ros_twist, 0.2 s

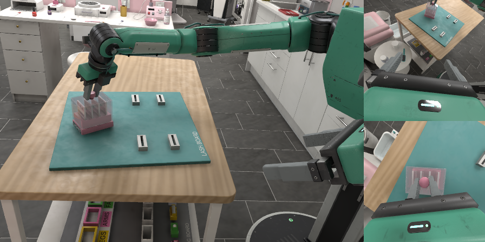R 804 -460 131, 15 -35 -92, -92 -39 0, 24. L 657 200 313, 20 -78 -59, -96 -28 5, 110. Camera 1009 443 573, -45 -74 -50, -88 47 10

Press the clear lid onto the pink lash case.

right_twist: {linear: {x: -0.001, y: -0.004, z: -0.012}, angular: {x: 0.00, y: 0.00, z: 0.00}}
right_gripper: {position: 0.000}
left_twist: {linear: {x: 0.000, y: 0.001, z: 0.000}, angular: {x: 0.00, y: 0.00, z: 0.00}}
left_gripper: {position: 0.110}
